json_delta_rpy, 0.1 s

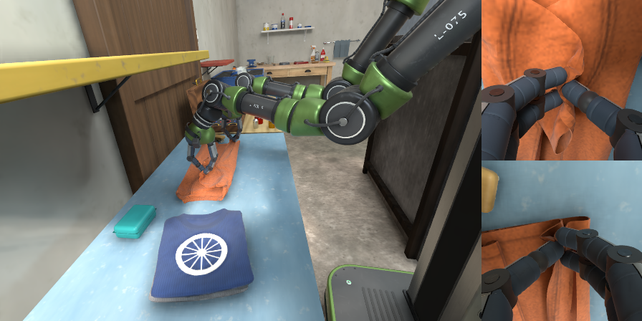R 664 -312 40, 0 0 -100, -99 -14 0, 0, tips 0 -7 145, 12 4 147, -12 5 147. L 674 1 51, 0 0 -100, 99 14 0, 0, tips 0 9 145, 12 -4 146, -12 -4 147. Base. Camera 393 623 389, 23 -87 -43, -97 -22 -6

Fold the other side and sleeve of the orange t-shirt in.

{"right": {"position": {"x": 0.2, "y": -0.2, "z": -1.0}}, "left": {"position": {"x": 0.5, "y": 0.2, "z": -2.6}}}
